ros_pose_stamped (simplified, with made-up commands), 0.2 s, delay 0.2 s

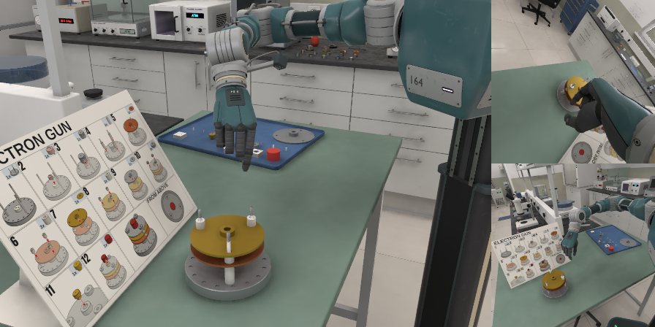R 446 -105 161, 1 1 -100, 30 95 1, 12, tips 15 28 124, 15 66 126, 6 43 74, -10 40 66, -22 39 59. Base. Camera 805 635 523, -40 -82 -41, -90 44 -1
pose: {position: {x: 0.4458, y: -0.1051, z: 0.1612}, orientation: {x: 0.153, y: 0.988, z: 0.005, w: 0.002}}
gripper: {position: 0.0119}
thumb: {thumb_x: 0.0149, thumb_y: 0.0278, thumb_z: 0.1241}
index: {index_x: 0.0151, index_y: 0.0660, index_z: 0.1257}
middle: {middle_x: 0.0065, middle_y: 0.0433, middle_z: 0.0742}
ring: {ring_x: -0.0099, ring_y: 0.0401, ring_z: 0.0658}
little: {little_x: -0.0217, little_y: 0.0388, little_z: 0.0592}
base: {forward: 0.0000, left: 0.0000, turn_left: 0.000}

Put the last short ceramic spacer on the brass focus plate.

pose: {position: {x: 0.4129, y: -0.2004, z: 0.1597}, orientation: {x: 0.068, y: 0.998, z: 0.003, w: 0.001}}
thumb: {thumb_x: 0.0146, thumb_y: 0.0273, thumb_z: 0.1241}
index: {index_x: 0.0150, index_y: 0.0659, index_z: 0.1256}
middle: {middle_x: 0.0064, middle_y: 0.0435, middle_z: 0.0737}
ring: {ring_x: -0.0100, ring_y: 0.0399, ring_z: 0.0661}
little: {little_x: -0.0211, little_y: 0.0388, little_z: 0.0584}
base: {forward: 0.0001, left: 0.0001, turn_left: 0.000}
